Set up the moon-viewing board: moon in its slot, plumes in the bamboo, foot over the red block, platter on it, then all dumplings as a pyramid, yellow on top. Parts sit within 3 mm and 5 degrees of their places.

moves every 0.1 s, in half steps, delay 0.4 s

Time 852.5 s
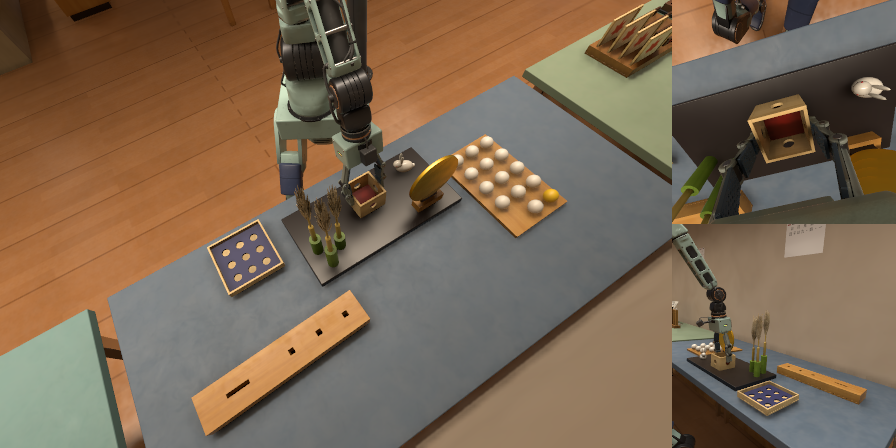C562 R505675369509599486585500552079e474541432

hold
hold
hold
hold
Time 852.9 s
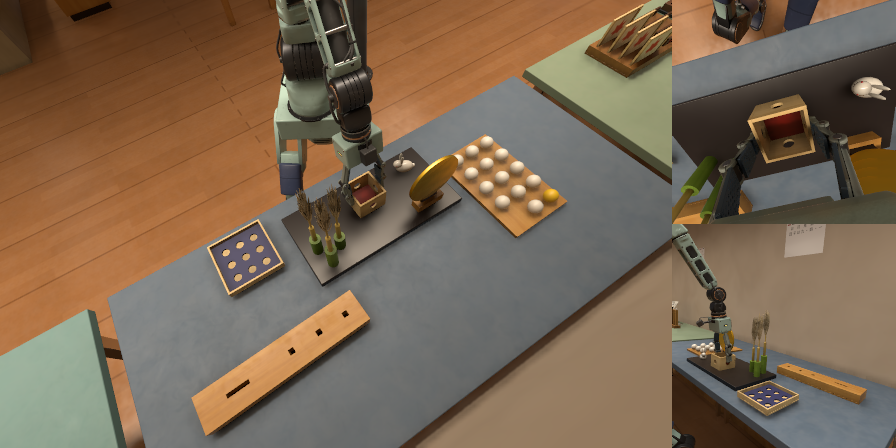C562 R505675369509599486585500552079e474541432

R500500500500500500517
hold
hold
hold
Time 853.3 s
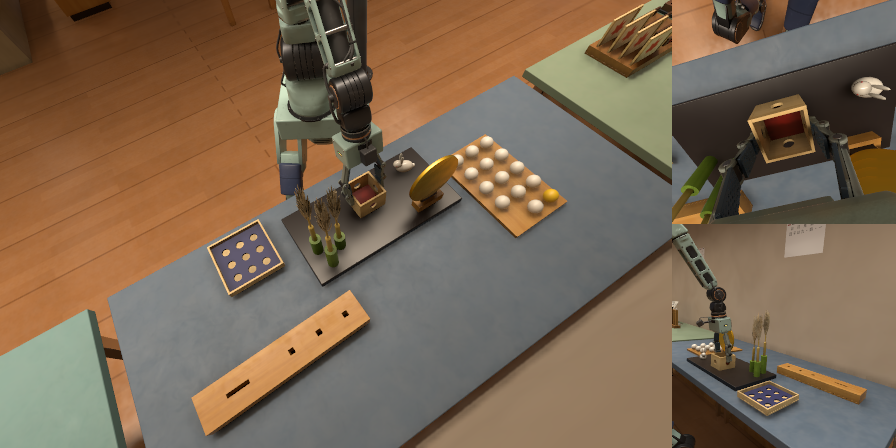C562 R505675369509599486585500552079e474541432

hold
hold
R500494500
R499478503
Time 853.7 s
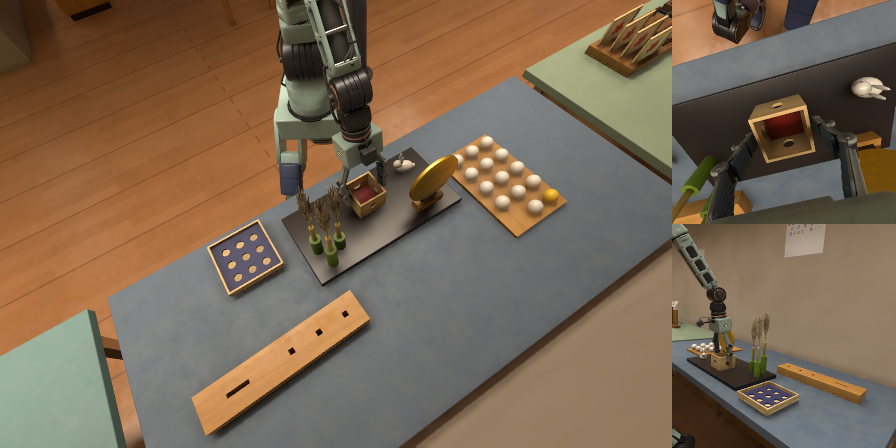C562 R505675369509599486585500552097e474541432

R493462504
R485450502
R472448497501500502460
R443458482504500502460
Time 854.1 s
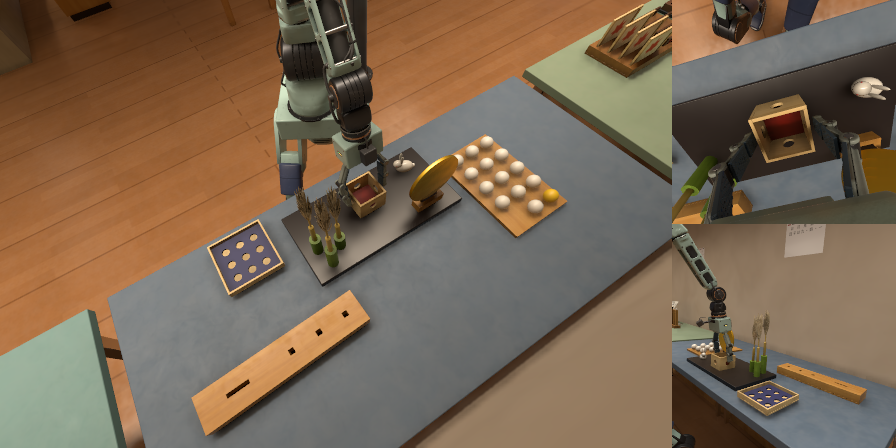C562 R505675369509599486585500552096e474541433

R417474467506500501460
R403490463507500503460
R399498465509500506460
R397504466507500507460
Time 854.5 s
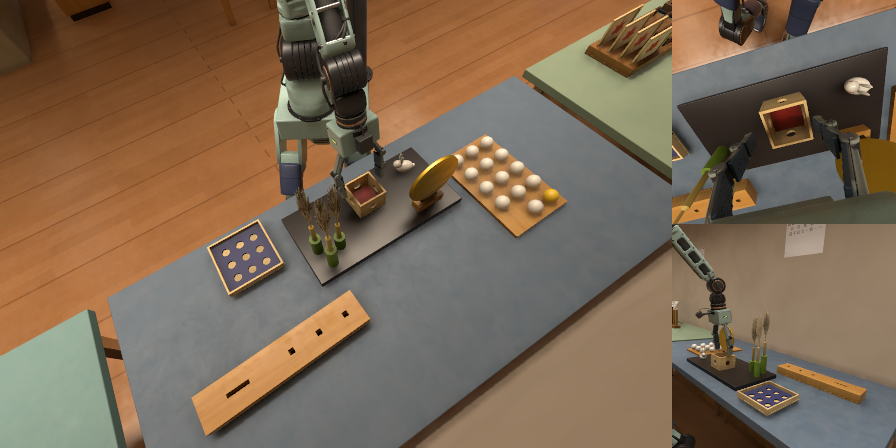C562 R502665369509599486585500552096e473541443

R398508463507500507470
R400508459507500507500
R402512454507500507500
R407520450506500506500
